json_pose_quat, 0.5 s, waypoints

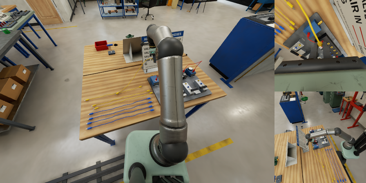R 666 0 230, -7 -23 -97, 96 -28 0, 13. Base. Head 0 55. Camera 5 150 713, 58 0 -82, 0 -100 0
{"arm": {"position": [0.666, 0.000, 0.230], "rotation": [0.073, 0.793, 0.597, -0.097], "gripper": 0.013}, "base": [0.000, 0.000, 0.000], "head": [0.001, 0.958]}

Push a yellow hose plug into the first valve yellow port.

{"arm": {"position": [0.664, -0.073, 0.240], "rotation": [-0.014, 0.892, 0.451, 0.019], "gripper": 0.000}}
